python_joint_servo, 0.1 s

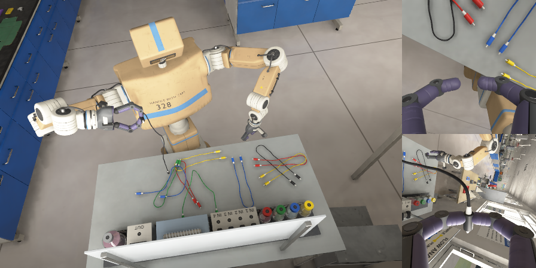R joints 139 57 -89 92 -43 59 98, 359 -173 671, 14 92 -36, -5 37 93, 6, tips 0 -12 129, 0 10 129. L joints 113 39 -127 111 -64 16 -98, 337 293 172, -13 -3 -99, 24 -97 0, 21, tips 0 19 130, 0 -19 131. Torso joints 570. Base. Camera 929 -175 1312, -53 18 -83, 44 89 -9
right.servo_j([2.424, 1.001, -1.552, 1.611, -0.745, 1.028, 1.717])
right.gripper.move(0.006)
right.move_thumb(0.000, -0.012, 0.129)
right.move_index(0.000, 0.010, 0.129)
left.servo_j([1.970, 0.681, -2.212, 1.936, -1.123, 0.279, -1.712])
left.gripper.move(0.021)
left.move_thumb(0.000, 0.019, 0.130)
left.move_index(0.000, -0.019, 0.131)
torso.move(0.570)
base.move(0.000, 0.000, 0.000)

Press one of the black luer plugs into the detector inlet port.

right.gripper.move(0.000)
right.move_thumb(0.000, 0.005, 0.118)
right.move_index(0.000, -0.017, 0.105)
left.gripper.move(0.022)
left.move_thumb(0.000, 0.020, 0.130)
